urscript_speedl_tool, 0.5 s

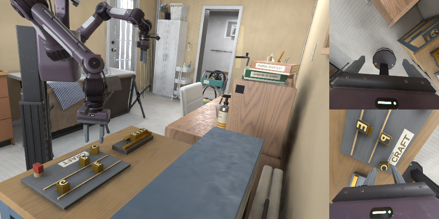R -239 384 779, -1 100 0, -100 -1 -1, 44. L -126 126 1435, 0 100 0, 24 0 -97, 110. Base. Camera 456, 3 29 96, 100 -9 0

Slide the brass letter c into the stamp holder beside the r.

speedl(in_tool([0.000, 0.000, 0.065, 0.00, 0.01, 0.00]), a=5) # right
rq_move(213) # right
speedl(in_tool([0.000, 0.000, 0.000, 0.00, 0.00, 0.00]), a=5) # left
rq_move(0) # left
set_base([0.000, 0.000, 0.000])
